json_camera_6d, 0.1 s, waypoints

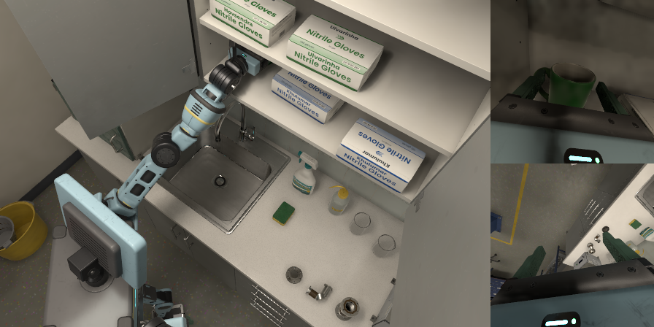R -133 446 923, 17 48 86, -14 -85 50, 110. L 62 -402 1285, 62 -67 41, 78 54 -31, 97. Camera 2547, 1 -51 -86
{"right": {"position": [-0.133, 0.446, 0.923], "rotation": [-0.976, 0.205, 0.078, -0.139, -0.855, 0.500], "gripper": 0.110}, "left": {"position": [0.062, -0.402, 1.285], "rotation": [0.019, -0.511, -0.860, 0.780, 0.545, -0.307], "gripper": 0.097}}

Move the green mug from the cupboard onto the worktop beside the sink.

{"right": {"position": [-0.132, 0.446, 0.923], "rotation": [-0.976, 0.203, 0.074, -0.139, -0.854, 0.501], "gripper": 0.110}, "left": {"position": [0.062, -0.402, 1.284], "rotation": [0.018, -0.511, -0.860, 0.779, 0.546, -0.308], "gripper": 0.097}}
